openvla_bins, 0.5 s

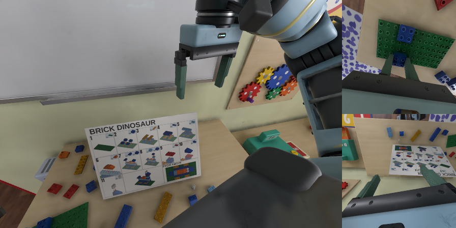R 74 -66 279, 0 76 65, -88 31 -36, 110. L -411 410 338, 0 76 65, 91 -28 32, 30. Base. Camera 563, 0 -76 -65

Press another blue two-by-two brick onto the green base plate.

128 128 128 128 128 128 255 128 132 132 128 128 128 0 128 128 128
